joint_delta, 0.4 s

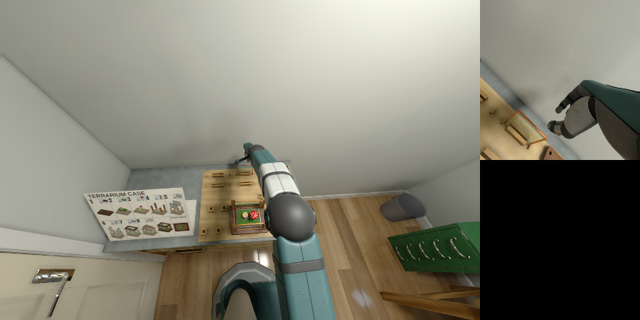R joints -91 64 64 12 -2, 33 749 1026, 2 6 -100, -5 100 6, 10, tips 15 29 124, 15 65 125, 6 44 74. Torso joints 816. Base. Head 85 56. Camera -54 244 1756, 5 56 -83, 100 -9 0

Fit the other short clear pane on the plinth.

R493531483512551501i500500500m500500500 B500500500
